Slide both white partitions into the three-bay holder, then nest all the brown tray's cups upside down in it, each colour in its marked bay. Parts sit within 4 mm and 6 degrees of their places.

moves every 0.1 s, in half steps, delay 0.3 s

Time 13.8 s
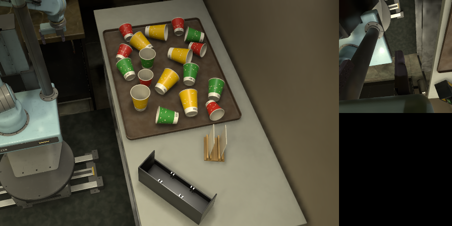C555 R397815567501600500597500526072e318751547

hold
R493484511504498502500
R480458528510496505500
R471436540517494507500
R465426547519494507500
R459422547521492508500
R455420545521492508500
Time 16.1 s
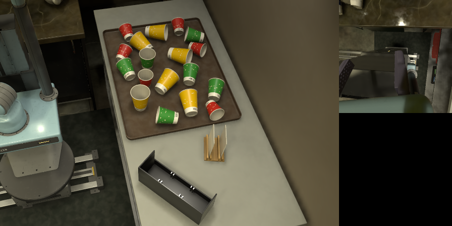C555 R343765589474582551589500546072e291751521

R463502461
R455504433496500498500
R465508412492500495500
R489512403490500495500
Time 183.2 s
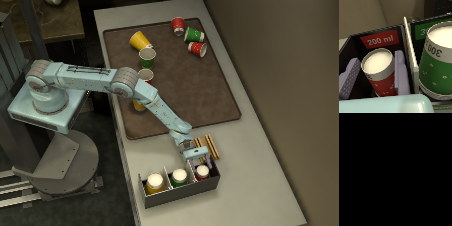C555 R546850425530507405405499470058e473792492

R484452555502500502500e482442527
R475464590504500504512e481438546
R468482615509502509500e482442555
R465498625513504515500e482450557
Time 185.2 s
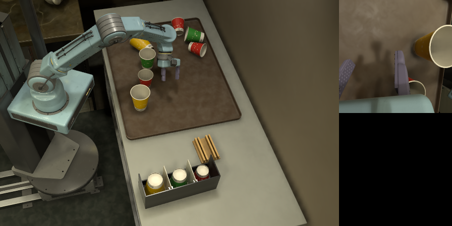C555 R512845544499581442421464450070e459759530

R462510633536492519500e518530525
R462510635533492518500e518532531
R464508631529494514500
R465508621521496508500
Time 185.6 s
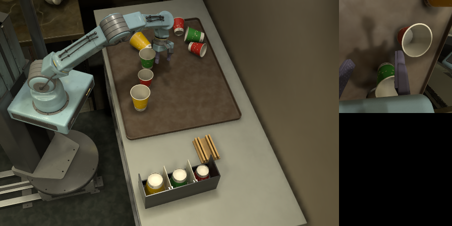C555 R503847573489592463430466437070e462765536

R471508602512496505500
R479506574506498504500
R489502539
R497500512
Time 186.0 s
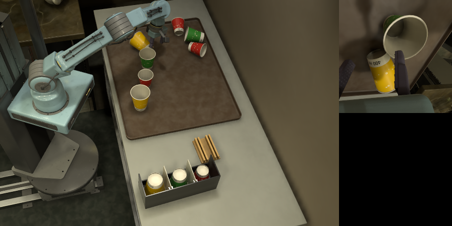C555 R496848599483596477436472429070e464771546

hold
hold
R486530505
R473562510
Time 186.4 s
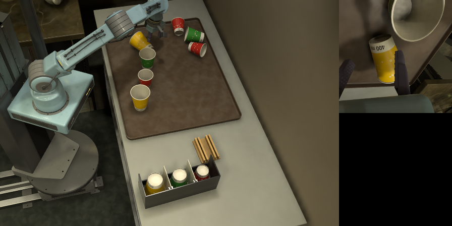C555 R495849604483596479436472428070e464772550

R472578506500500498500e518532501
R480576495
R489564493
R496544498
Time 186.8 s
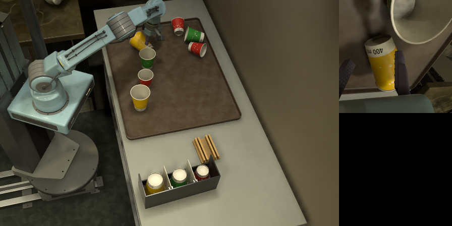C555 R490860606483596478436473428070e466777551

R498522500
R500506500
hold
R500500500500500500492
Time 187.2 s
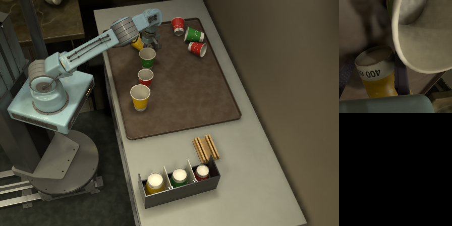C555 R489870605483596478436473428070e469782551

hold
hold
hold
R502500500500500500497
hold
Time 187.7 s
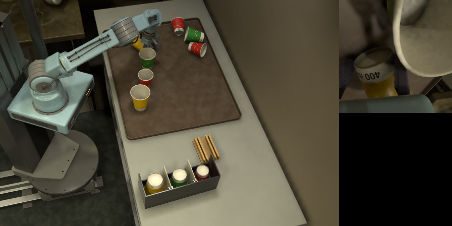C555 R489870605483596479436473428062e469782551

R500500500500500500497
hold
hold
hold
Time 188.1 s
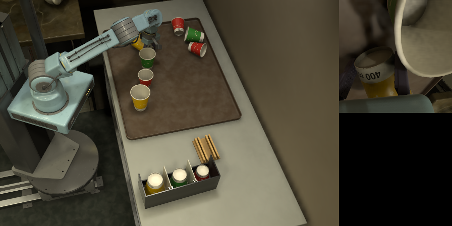C555 R489870605483596479436473428060e469782551

hold
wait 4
R500464498
R502426494
R501396484496500498500
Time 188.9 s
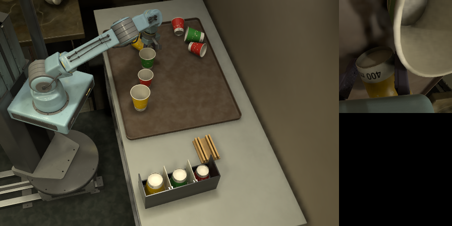C555 R489870605483596479436473428059e469782551

R502386472492502499500e464434481
R503380462486504495500e457432483
R506384449477506492500e451432492
R505396431471506488500
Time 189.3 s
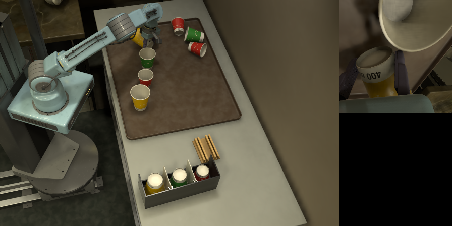C555 R489853603484596477435472429059e463769547

R507412411467508486500
R512432391465508485500
R511450381465506483500
R511470371467506482500
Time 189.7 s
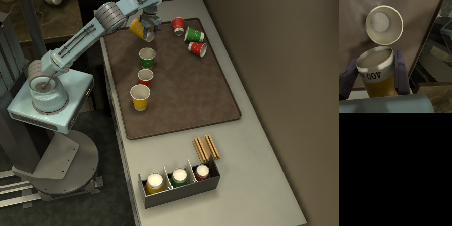C555 R490829590490592461430466438059e452755545

R512482367466506480500
R512492367466506480500e475476464
R512496369466504480500e479480463
R512496367466504478500e482482469
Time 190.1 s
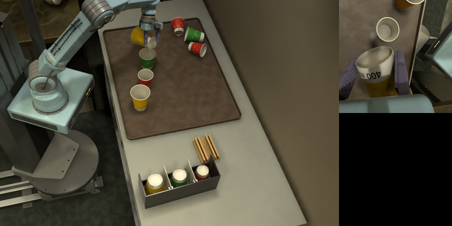C555 R492819563498580440422461451059e442745538

R512496369468502476500e482484471
R512496369468502476500e486488471
R512496371468502478500e492492473
R512496371468500476500e496496472
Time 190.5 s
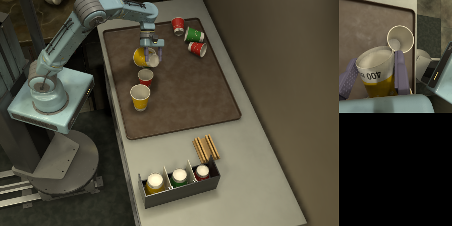C555 R495817535506563422414463464059e438741530

R510496369470498476500e500498470
R511496371470498476500e506502467
R513496373470496476500
R513498373470494476500
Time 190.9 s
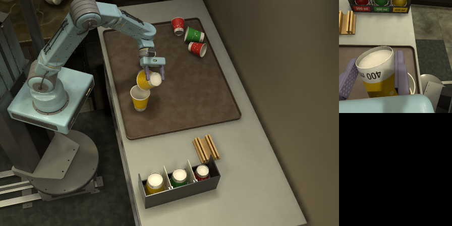C555 R497816507514541410408471472058e437739524

R511496373472494474500
R511496375472494474500
R511496375472492476500e531528452
R511496373472492476500e532532445
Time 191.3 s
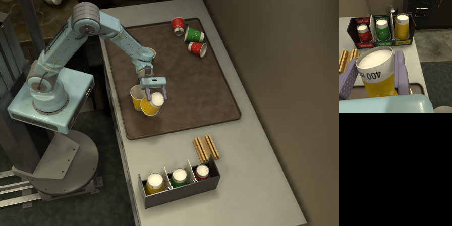C555 R499815479522517404405483475058e440742517

R511498373476492478500e532536445
R511498381481492483500e526534444
R510500385487494489500e518530445
R507502403491496493500e515526465
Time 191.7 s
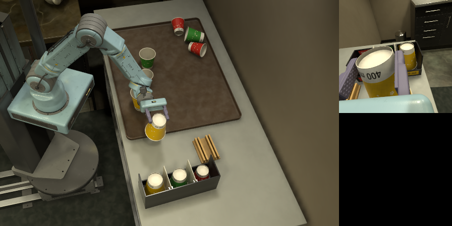C555 R501813451527493404404495473058e446748506

R505502431e513518481
R505502466
R501502488
R502502500
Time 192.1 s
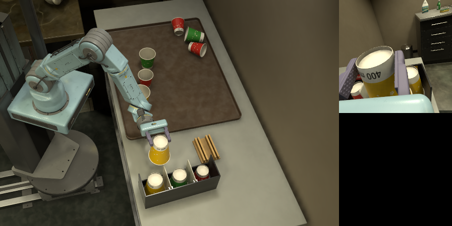C555 R502813429529482406404500470058e450753498

hold
hold
R500500500
R491500487
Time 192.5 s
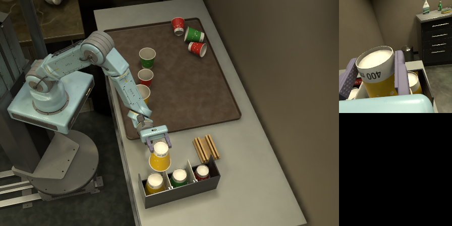C555 R503813426530482406405500470058e450753497

R477502464
R472504442
R479506427e498510470
R489522433e517526481
R501552456e539546491
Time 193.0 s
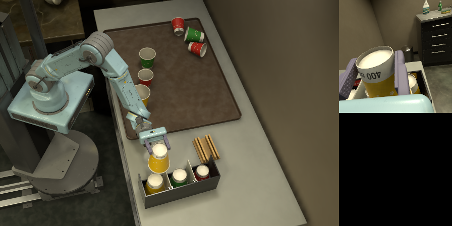C555 R500813421530482406405500470058e449754494

R507574481e552558494
R504584494e552564496
R498580498e546562497
R498574502e545562507
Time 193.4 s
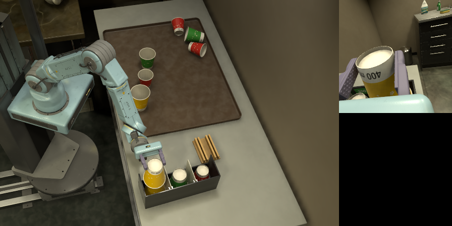C555 R498821409530482406405500470058e456763491

R500560502e544556519
R500544502e536546523
R500528500e523530518
Re509514507
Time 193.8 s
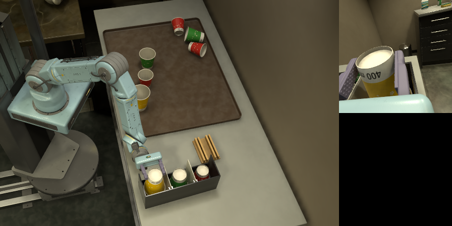C555 R498837409530482406405500470059e466776492

hold
hold
hold
R500500500500500500504
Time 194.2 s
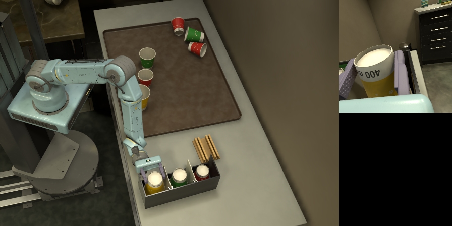C555 R498842409530482406405500470060e469780494

hold
hold
hold
R498496500
R496488498e499492510
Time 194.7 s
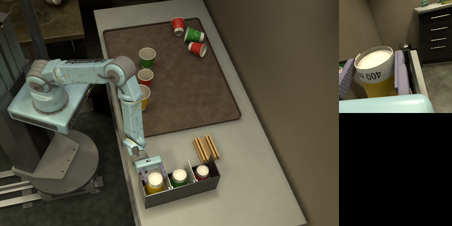C555 R498842409530482406405500469064e469780494

R496470504e498480526
R495448514e489460535
R495442540
R499456574502500500500
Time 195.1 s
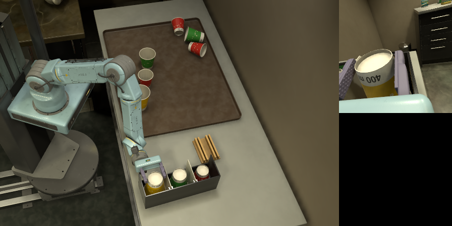C555 R498839409530482406405500469064e468778497

R508474606506498500506
R511492622512496501500
R513504625520492501500
R516512629526490500500
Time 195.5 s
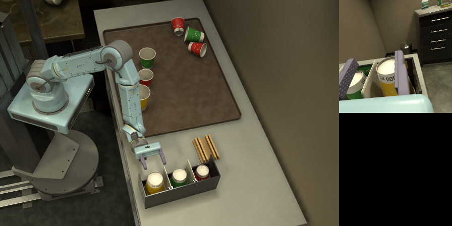C555 R498830424531484406405501469066e464767509

R515516627532490500500e459448539
R515518627536490501500e454450529
R516518629538490501500e454454529
R516518631538490501500e458462527
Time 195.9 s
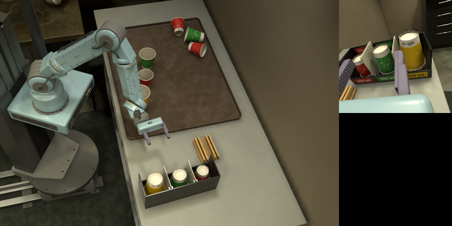C555 R501832452537502407407507463070e457756521

R516516629538492501500
R515516627538492501500
R516516629538492501500
R516516631538494503500
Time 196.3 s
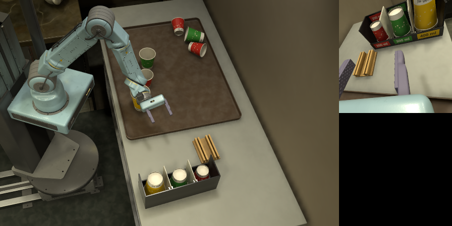C555 R504836480544528414410517460070e448748527

R516516631538494503500
R514516631538494503500
R514516629538496505500
R514516633540496505500
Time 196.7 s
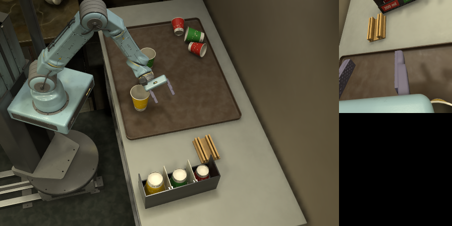C555 R508839508547551428412527461070e442744532

R514516631538496505500e510508503
R514516631538496505500
R514516629539498507500
R512514631539498509500
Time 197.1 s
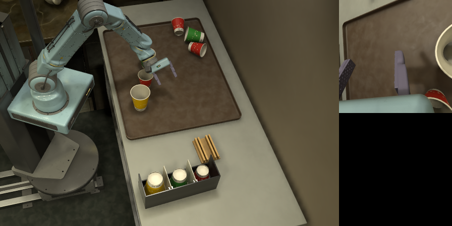C555 R511843537548571448412535467070e443744535

R512514631539498509500
R514514631539500509500
R514514631537500509500
R512514631537500509500e541546515
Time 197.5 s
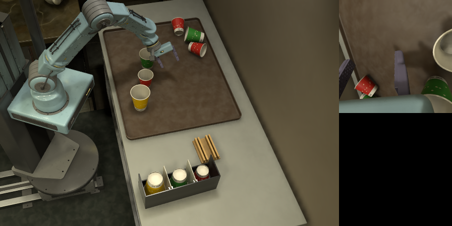C555 R514846567544585471410538477070e448749537

R512512631537500511500
R512512631537500513500
R512512631535500511500
R512512629533500512500
